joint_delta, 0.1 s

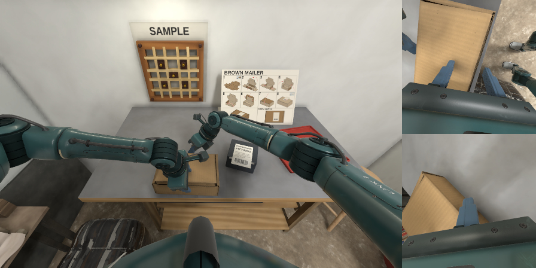R joints 67 8 -81 53 91 -59 -12, 569 41 910, 4 50 -87, 75 -59 -30, 0. L joints 81 31 -105 114 60 -63 0, 413 46 940, 24 -20 -95, -97 -2 -25, 61. Torso joints 491. Base. Head 0 42. Camera 113 0 1426, 74 0 -67, 0 -100 0

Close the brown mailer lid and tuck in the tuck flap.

L490496501463557518443499
